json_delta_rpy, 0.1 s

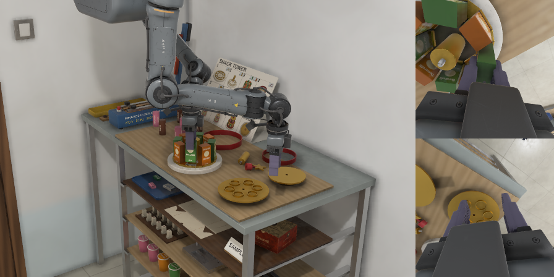R 332 -398 158, 0 0 -100, -74 -67 0, 57. L 265 -6 115, 0 0 -100, -71 -71 0, 27. Base. Camera -783 -1630 935, 53 76 -38, 82 -57 1

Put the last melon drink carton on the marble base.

{"left": {"position": {"x": 0.0, "y": -0.2, "z": -5.8}, "grip": 0.26}}
